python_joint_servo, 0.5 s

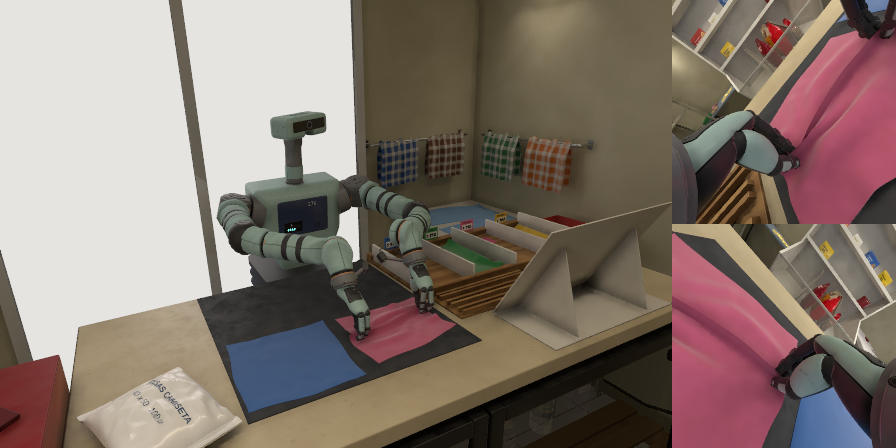R joints 92 32 -74 54 83 -75 72, 702 -104 7, 2 -1 -100, 100 -6 2, 0, tips 13 35 103, 17 47 104, 3 47 104. L joints 83 33 -57 65 75 -83 69, 679 91 9, 3 0 -100, -100 7 -3, 1, tips 13 -29 105, 18 -42 105, 4 -42 106. Torso joints 263. Base. Camera 1540 -539 589, -86 40 -31, 43 90 -5
right.servo_j([1.610, 0.556, -1.283, 0.949, 1.449, -1.307, 1.262])
right.gripper.move(0.000)
right.move_thumb(0.013, 0.035, 0.103)
right.move_index(0.017, 0.047, 0.104)
right.move_middle(0.003, 0.047, 0.104)
left.servo_j([1.451, 0.569, -0.989, 1.133, 1.303, -1.451, 1.202])
left.gripper.move(0.001)
left.move_thumb(0.013, -0.029, 0.105)
left.move_index(0.018, -0.042, 0.105)
left.move_middle(0.004, -0.042, 0.106)
torso.move(0.263)
base.move(0.000, 0.000, 0.000)

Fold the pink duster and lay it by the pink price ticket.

right.move_thumb(0.015, 0.048, 0.097)
right.move_index(0.017, 0.038, 0.101)
right.move_middle(0.003, 0.044, 0.103)
left.servo_j([1.424, 0.604, -0.996, 1.228, 1.253, -1.445, 1.262])
left.gripper.move(0.014)
left.move_thumb(0.013, -0.024, 0.104)
left.move_index(0.018, -0.055, 0.105)
left.move_middle(0.004, -0.053, 0.105)
